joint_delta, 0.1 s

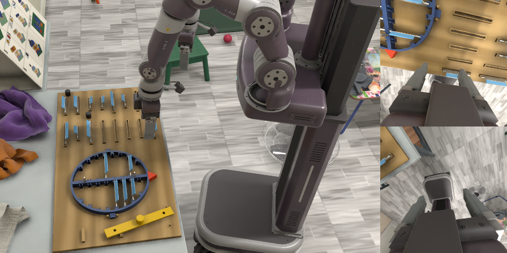R joints -16 21 21 126 0 13 16, 332 -112 88, 0 0 -100, 0 -100 0, 94. L joints 5 22 31 109 -7 14 20, 398 227 72, 7 4 -100, 31 -95 -1, 77. Torso joints 702. Base. Camera 182 1196 1072, 6 -70 -71, -99 -14 5

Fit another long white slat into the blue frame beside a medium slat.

R500500500500502500498500 L429491518512497476576500 B500500500
